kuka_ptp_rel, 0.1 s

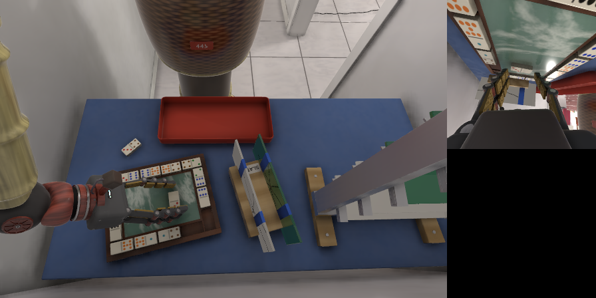R joints 25 59 39 50 39 71 14, 588 -81 810, -16 73 -66, -93 -34 -15, 63. Torso joints 355. Base. Camera 719 15 1374, -41 5 -91, 5 100 4

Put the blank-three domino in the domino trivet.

PTP_REL {A1 -0.24, A2 -1.64, A3 1.36, A4 0.10, A5 -0.44, A6 -0.80, A7 -1.31}
GRIP(39.6)
SET_torso({t1 1.0})
